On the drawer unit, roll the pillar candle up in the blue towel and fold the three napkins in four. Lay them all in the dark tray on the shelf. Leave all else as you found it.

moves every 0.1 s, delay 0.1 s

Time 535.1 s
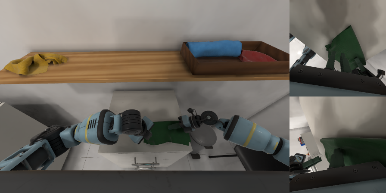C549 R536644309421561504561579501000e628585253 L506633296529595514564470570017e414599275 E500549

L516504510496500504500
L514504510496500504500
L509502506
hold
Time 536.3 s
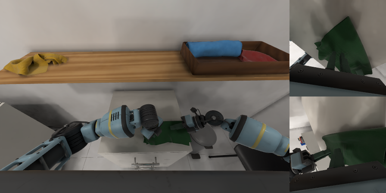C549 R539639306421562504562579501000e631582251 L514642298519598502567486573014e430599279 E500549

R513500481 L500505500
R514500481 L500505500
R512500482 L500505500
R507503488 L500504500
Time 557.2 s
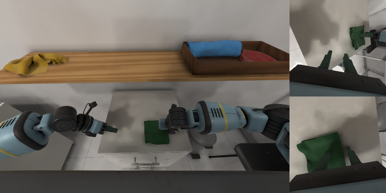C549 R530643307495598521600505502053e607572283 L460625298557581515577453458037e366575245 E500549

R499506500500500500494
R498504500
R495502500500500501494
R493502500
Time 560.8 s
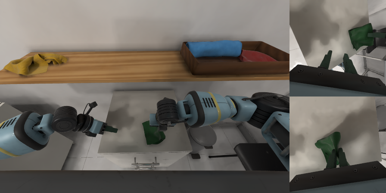C549 R519628306499598521600501501009e596566291 L460626298557581515577453458037e366575245 E500549

R496476497
R498475496502500500500
R498475497502500500500
R498476497502499500500
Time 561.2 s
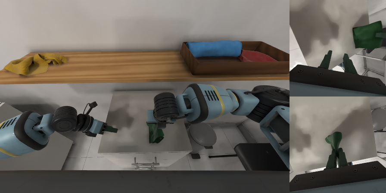C549 R516617305499597523600500501009e594561293 L460626298557581515577453458037e366575245 E500549

R498477497502500500500
R499486498
hold
hold
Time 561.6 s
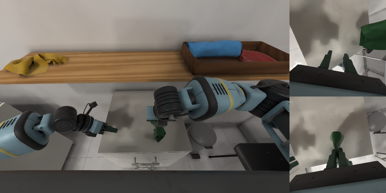C549 R516608304499597526600500501009e593557295 L460626298557581515577453458037e366575245 E500549

hold
hold
hold
hold
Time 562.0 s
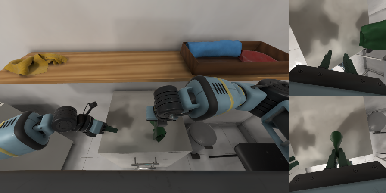C549 R516608304499597526600500501009e593557295 L460626298557581515577453458037e366575245 E500549

hold
hold
hold
hold
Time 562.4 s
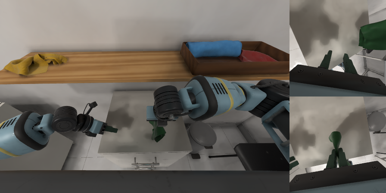C549 R516608304499597526600500501009e593557295 L460626298557581515577453458037e366575245 E500549

hold
hold
hold
hold
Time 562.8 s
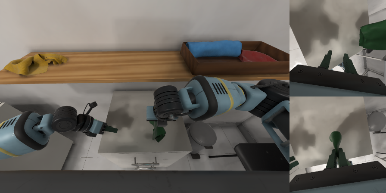C549 R516608304499597526600500501009e593557295 L460626298557581515577453458037e366575245 E500549

hold
hold
hold
hold
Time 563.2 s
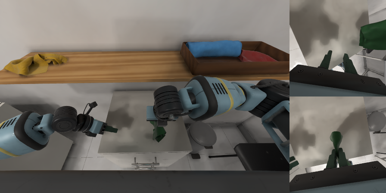C549 R516608304499597526600500501009e593557295 L460626298557581515577453458037e366575245 E500549

hold
hold
hold
hold
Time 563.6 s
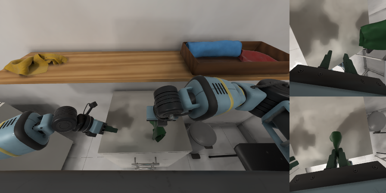C549 R516608304499597526600500501009e593557295 L460626298557581515577453458037e366575245 E500549

hold
hold
hold
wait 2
R508483499501500500500
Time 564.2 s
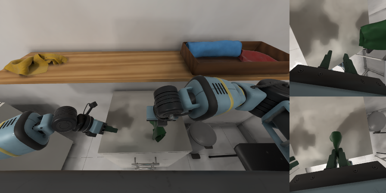C549 R516608304499597526600500501009e593557295 L460626298557581515577453458037e366575245 E500549

R517467498502500501500
R521460497502500502500e523476492
R521462496502500502500e523476491
R520461497
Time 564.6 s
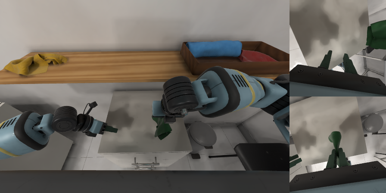C549 R521597303498596528600502501009e599551293 L460626298557581515577453458037e366575245 E500549

R520462497501500501500
R520461497502500502500
R521462498
R521464499501500500500
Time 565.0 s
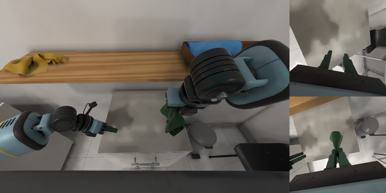C549 R530580302495595530600505501009e608542288 L460625298557581515577453458037e366575245 E500549

R522466500501500499500e518478484
R523467500502500499500e518472480
R523466500502500499500e518475480
R523467500501500498500e514482482
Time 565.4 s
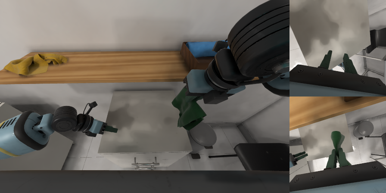C549 R540565302495594533600505501009e617532281 L460626298557581515577453458037e366575245 E500549

R523467500501500498500e513481481
R523467500501500499500e514479478 Le499497501
R523466500502500499500e513481478
R523467500502500499500e511482478
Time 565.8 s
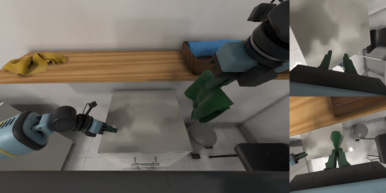C549 R550550301497594534600503502009e623523272 L460625298557581515577453458037e366574245 E500549

R522467500501500498500e509484481
R522466500501500498500
R522467501502500499500
R523472505
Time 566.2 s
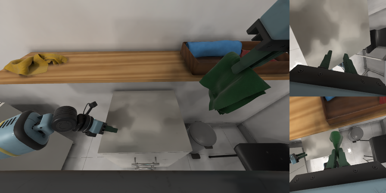C549 R560535302499593537600501502009e627517264 L460626298557581515577453458037e366574246 E500549

R523475509
R523476512
R523476512
R522476512
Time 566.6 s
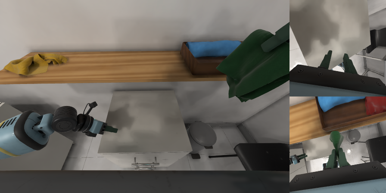C549 R570524305499593538600501502009e629516261 L460626298557581515577453458037e366574246 E500549

R522476512e499490494
R522476512e500487490
R522478513e499487491
R516486521e495490500
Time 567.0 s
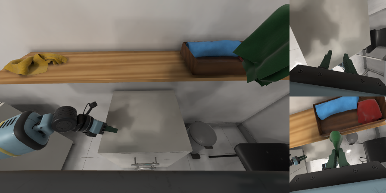C549 R579513310499593537600500502009e629512258 L460626298557581515577453458037e366574246 E500549

R510495531499500500500
R507499536498500500500
R507500537
R507499536499500499500
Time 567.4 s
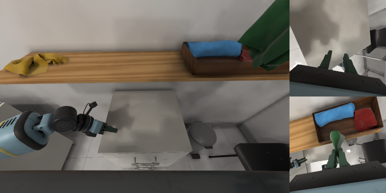C549 R585509322499593536600501502009e625509261 L460626298557581515577453458037e366574246 E500549

R506499534
R503501530499500500500
R501504527
R501504525499500500500
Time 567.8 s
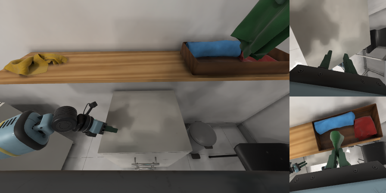C549 R588510337499594534600500502009e618508268 L460626298557581515577453458037e366574246 E500549

R501503524499500500500
R500503525499500500500
R500504523499500500500
R500503514
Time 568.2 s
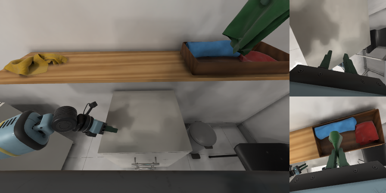C549 R588511348499595532600500502009e611507274 L460626298557581515577453458037e366574246 E500549

R500501505
hold
hold
hold
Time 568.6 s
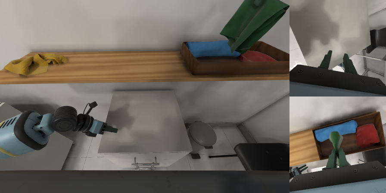C549 R588512351499595531600500502009e608506276 L460626298557581515577453458037e366574246 E500549

hold
hold
hold
hold
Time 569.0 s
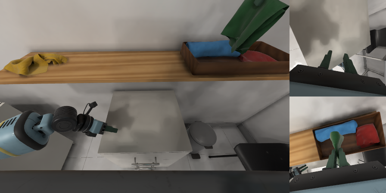C549 R588512351499595531600500502009e609506276 L460626298557581515577453458037e366574246 E500549

hold
hold
hold
hold
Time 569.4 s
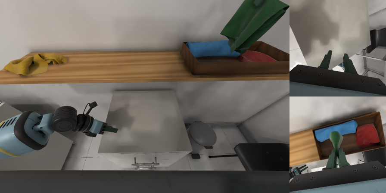C549 R588512351499595531600500502009e609506276 L460626298557581515577453458037e366574246 E500549

hold
hold
hold
hold
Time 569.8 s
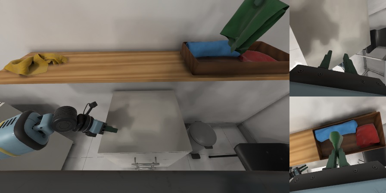C549 R588512351499595531600500502009e609506276 L460626298557581515577453458037e366574246 E500549

hold
hold
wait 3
R498504501499500500500
R496508503
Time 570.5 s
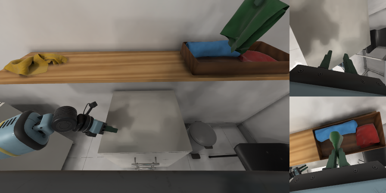C549 R588512351499595531600500502009e608506276 L460626298557581515577453458037e366574246 E500549

R495510504498500500500
R495510503
R495510503499500500500
R496510503498500500500
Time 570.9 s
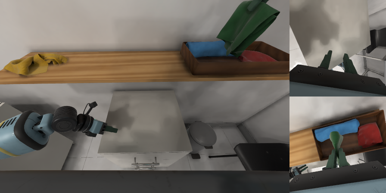C549 R586516353499596529600500502009e608508278 L460626298557581515577453458037e366574246 E500549

R498509501496500500500
R499507500495500500500
R499506499495500500500e494496502
R499506499495500500500e494495501
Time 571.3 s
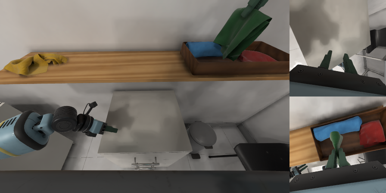C549 R585520353499597523600500502009e606508279 L460626298557581515577453458037e366574246 E500549

R499506499495500500500e494496502
R499507500495500500500e494497503
R500510501496500500500
R501514501
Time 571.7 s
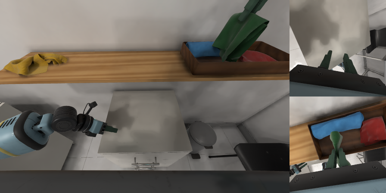C549 R584523353499599517600500502009e604507280 L460626298557581515577453458037e366574246 E500549

R502515501499500500500
R502514501
R503512501
R504510501
